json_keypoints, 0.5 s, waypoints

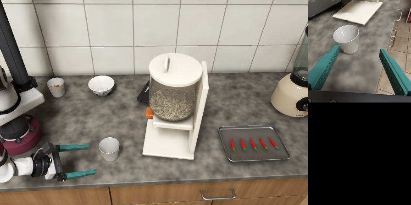R 327 85 82, 28 84 -46, 88 -42 -23, 80. Camera 799 -169 808, -46 57 -68, 76 65 3
{"arm": {"points": [293.5, -16.5, 136.7, 283.5, 105.6, 93.2, 371.5, 63.9, 70.6]}}

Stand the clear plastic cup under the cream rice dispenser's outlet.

{"arm": {"points": [276.7, -19.1, 110.1, 253.5, 103.8, 74.8, 351.0, 81.5, 74.5]}}
